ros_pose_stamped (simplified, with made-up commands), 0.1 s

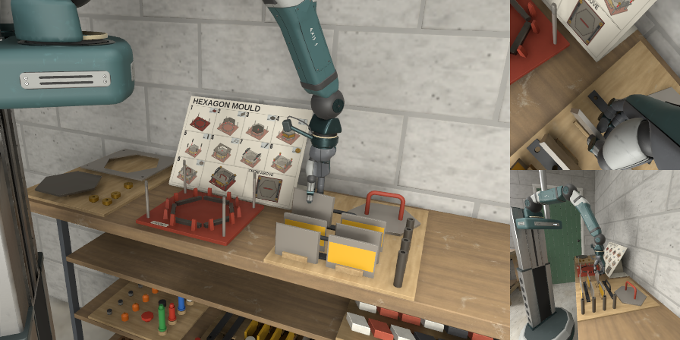R 556 107 115, -37 -47 -80, 50 63 -60, 0, tips 20 58 115, 23 71 98, 5 74 105. Base. Camera 96 -760 553, 32 88 -35, 94 -33 3
pose: {position: {x: 0.5564, y: 0.1075, z: 0.1149}, orientation: {x: -0.312, y: -0.895, z: 0.300, w: 0.105}}
gripper: {position: 0.0000}
thumb: {thumb_x: 0.0197, thumb_y: 0.0584, thumb_z: 0.1146}
index: {index_x: 0.0230, index_y: 0.0708, index_z: 0.0979}
middle: {middle_x: 0.0049, middle_y: 0.0737, middle_z: 0.1046}
base: {forward: 0.0000, left: 0.0000, turn_left: 0.000}

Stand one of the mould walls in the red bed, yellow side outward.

pose: {position: {x: 0.5574, y: 0.1079, z: 0.1538}, orientation: {x: -0.313, y: -0.895, z: 0.300, w: 0.105}}
gripper: {position: 0.0004}
thumb: {thumb_x: 0.0228, thumb_y: 0.0717, thumb_z: 0.1044}
index: {index_x: 0.0229, index_y: 0.0688, index_z: 0.0984}
middle: {middle_x: 0.0048, middle_y: 0.0716, middle_z: 0.1049}
base: {forward: -0.0001, left: 0.0000, turn_left: 0.000}
